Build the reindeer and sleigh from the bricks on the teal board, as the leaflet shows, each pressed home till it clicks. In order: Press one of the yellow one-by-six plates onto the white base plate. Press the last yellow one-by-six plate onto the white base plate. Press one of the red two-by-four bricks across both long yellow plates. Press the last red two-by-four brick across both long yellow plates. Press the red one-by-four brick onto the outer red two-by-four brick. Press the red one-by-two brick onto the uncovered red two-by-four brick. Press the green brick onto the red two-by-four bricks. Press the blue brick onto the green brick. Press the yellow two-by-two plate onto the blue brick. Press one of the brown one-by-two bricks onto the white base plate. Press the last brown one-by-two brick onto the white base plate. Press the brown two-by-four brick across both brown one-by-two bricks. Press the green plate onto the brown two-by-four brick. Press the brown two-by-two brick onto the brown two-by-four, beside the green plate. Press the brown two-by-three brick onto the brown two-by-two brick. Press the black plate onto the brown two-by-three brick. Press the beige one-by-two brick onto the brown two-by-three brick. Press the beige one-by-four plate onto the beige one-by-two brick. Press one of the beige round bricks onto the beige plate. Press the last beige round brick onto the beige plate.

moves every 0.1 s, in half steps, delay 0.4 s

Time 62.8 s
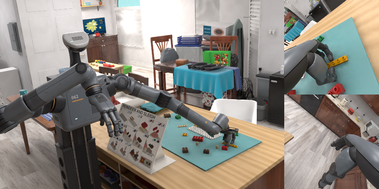C518 R461622514500600500562500422096t517487622i529606623m506607625r482607621e366602504 L613721646500600500444500417005t517470608i525440609m506456575r487460567e520648665

Lt502487493i499514491r500500497
Lt502486494i499515491m500500497r500500497
Lt503484493i499516490m500500497r500500497
Lm500500497r500500497
L498504498i499516490m500500497r500500497
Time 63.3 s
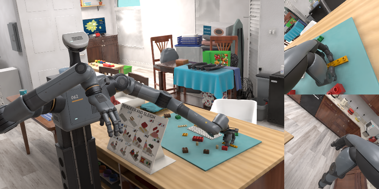C518 R461622514500600500562500422096t517487622i529606623m506607625r482607621e366602504 L613721646500600500444500417003t517469607i525442609m506456573r487460565e520648664

R500500500 Lm500500497r500500497
hold
Lm500500497r500499498
L498502500
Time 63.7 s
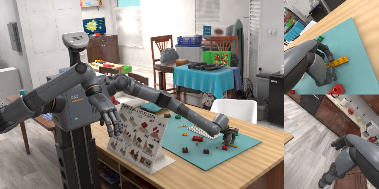C518 R461622514500600500562500422096t517487622i529606623m506607625r482607621e366602504 L613721646500600500444500417003t517468607i525442609m506456569r487460561e520648664

L498490502500502500500m500500497r500499498
L493476509
L481470532500502500500
L464472557500504500500m500499499r500499499
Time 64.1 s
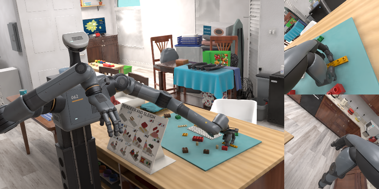C518 R461622514500600500562500422096t517487622i529606623m506607625r482607621e365602504 L613721646500600500444500417003t517468607i525442609m506456567r487459559e520648664

L452476576500508500500
L446480583498508500500
L444484585498508502500e461438593
L442488585500508502500e458430582
